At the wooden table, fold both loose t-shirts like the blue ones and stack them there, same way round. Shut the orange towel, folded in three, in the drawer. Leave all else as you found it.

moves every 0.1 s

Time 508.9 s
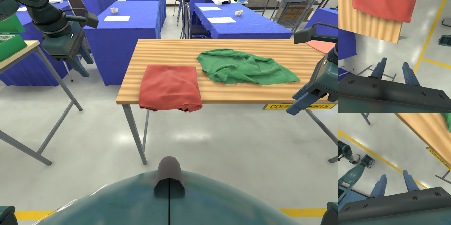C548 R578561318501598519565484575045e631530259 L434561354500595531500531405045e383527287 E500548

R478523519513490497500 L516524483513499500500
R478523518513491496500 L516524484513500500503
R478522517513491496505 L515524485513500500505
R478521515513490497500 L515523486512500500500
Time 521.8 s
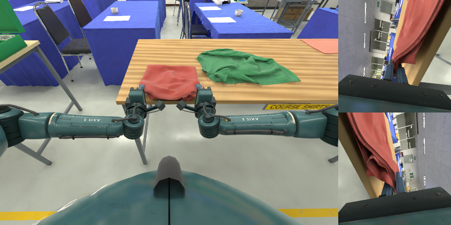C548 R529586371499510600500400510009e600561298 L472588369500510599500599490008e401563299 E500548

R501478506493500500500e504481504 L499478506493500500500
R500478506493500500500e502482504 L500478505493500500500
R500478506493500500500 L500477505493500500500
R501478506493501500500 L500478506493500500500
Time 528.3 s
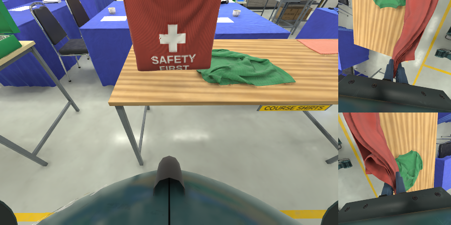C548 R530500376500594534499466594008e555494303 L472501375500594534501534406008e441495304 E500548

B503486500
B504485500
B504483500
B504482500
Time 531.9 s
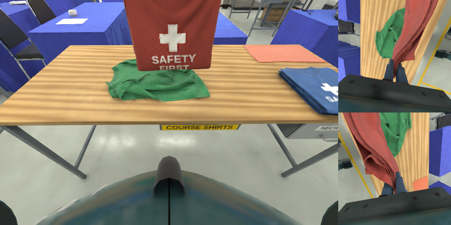C548 R530500376500594534499466594008e553494303 L472501375500594534501534406008e439495303 E500548

B510459500
B510459500
B510459500
B510459500
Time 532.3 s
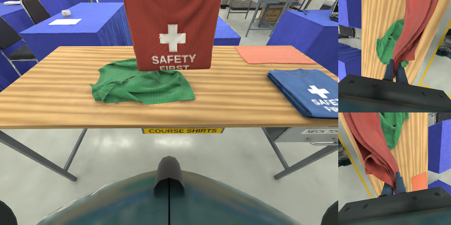C548 R530500376500594534499466594008e553494303 L472501375500594534501534406008e439495303 E500548

B510459500
B510459500
B510459500
B510459500
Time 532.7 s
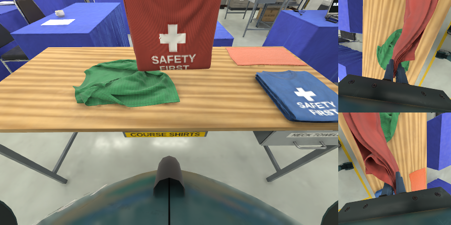C548 R530500376500594534499466594008e553494303 L472501375500594534501534406008e439495303 E500548

B510459500
B510459500
B510459499
B510459499
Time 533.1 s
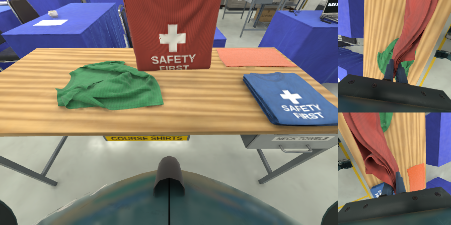C548 R530500376500594534499466594008e553494303 L472501375500594534501534406008e439495303 E500548

B510460500
B510460501
B510460500
B510460500
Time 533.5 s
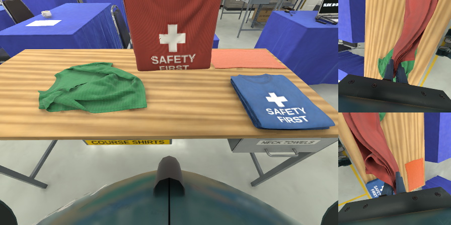C548 R530500376500594534499466594008e553494303 L472501375500594534501534406008e439495303 E500548

B510461500
B509461500
B509462500
B509462500
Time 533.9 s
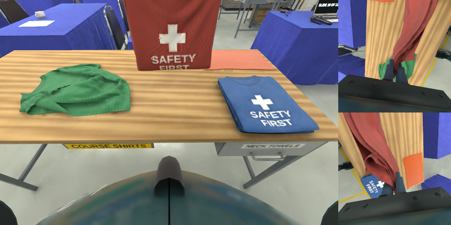C548 R530500376500594534499466594008e553494303 L472501375500594534501534406008e440495304 E500548

B509462500
B509463500
B509464500
B509464500
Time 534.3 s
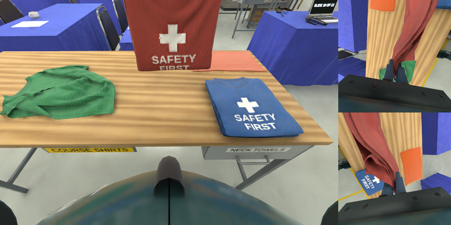C548 R530500376500594534499466594008e554494303 L472501375500594534501534406008e440495303 E500548

B509464500
B509465500
B508466500
B508467500
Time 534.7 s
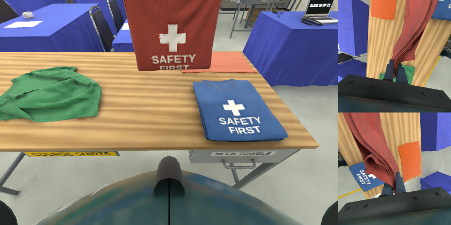C548 R530500376500594534499466594008e554494303 L472501375500594534501534406008e440495303 E500548

B508468500
B508468500
B508468500
B507469500
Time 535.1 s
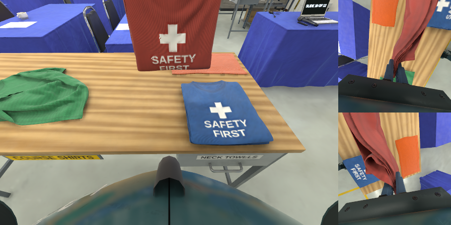C548 R530500376500594534499466594008e556494303 L472501375500594534501534406008e442495304 E500548

B507471500
B507472500
B507472500
B507473500
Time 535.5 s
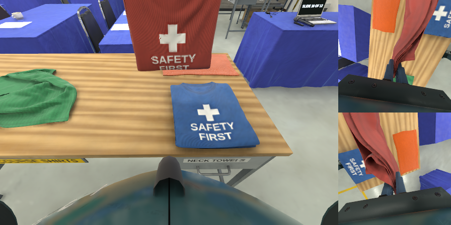C548 R530500376500594534499466594008e554494303 L472501375500594534501534406008e440495304 E500548

B506474500
B506475500
B506476500
B506477500
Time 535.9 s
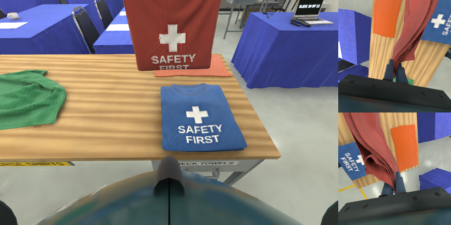C548 R530500376500594534499466594008e554494303 L472501375500594534501534406008e440495304 E500548

B505478500
B505479500
B505480500
B505481500
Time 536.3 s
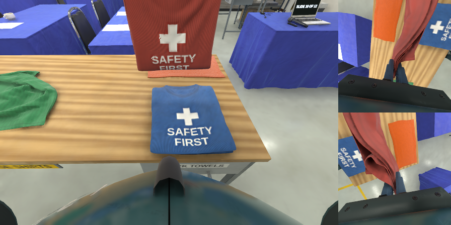C548 R530500376500594534499466594008e556494303 L472501375500594534501534406008e442495304 E500548

B504482500
B504483500
B504484500
B504485500
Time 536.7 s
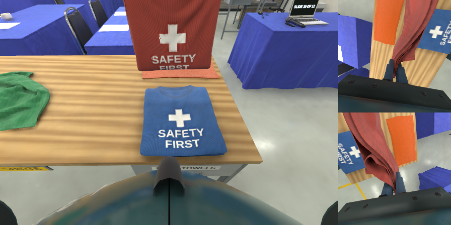C548 R530500376500594534499466594008e555494303 L472501375500594534501534406008e441495304 E500548

B503486500
B503488500
B503489500
B503490500
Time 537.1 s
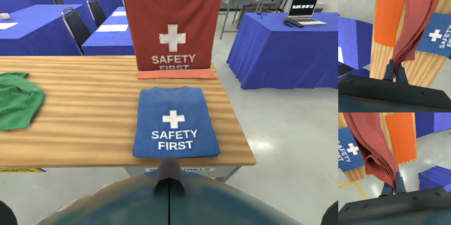C548 R530500376500594534499466594008e555494303 L472501375500594534501534406008e441495304 E500548

B502491500
B502492500
B501493500
B501495500
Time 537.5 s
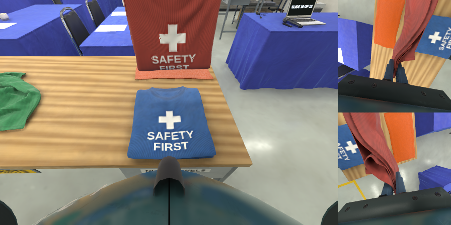C548 R530500376500594534499466594008e555494303 L472501375500594534501534406008e441495304 E500548

B501496500
B501497500
hold
hold
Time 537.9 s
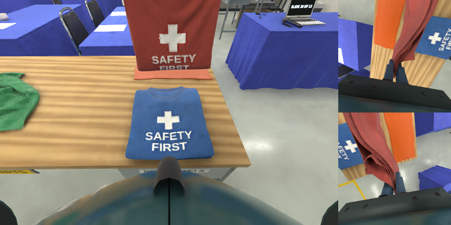C548 R530500376500594534499466594008e556494303 L472501375500594534501534406008e442495304 E500548

hold
hold
hold
hold
